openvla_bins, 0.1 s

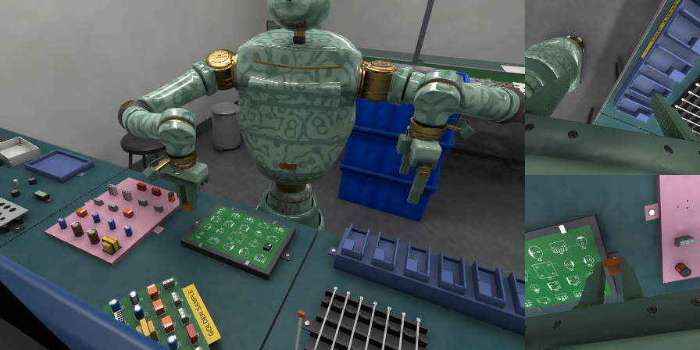R -189 74 804, -2 84 54, -90 -25 36, 21. L 339 17 730, -1 84 55, -21 53 -82, 110. Base. Camera 574, 2 -84 -54

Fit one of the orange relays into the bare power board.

145 131 128 128 128 128 35 128 128 128 128 128 128 255 128 128 128
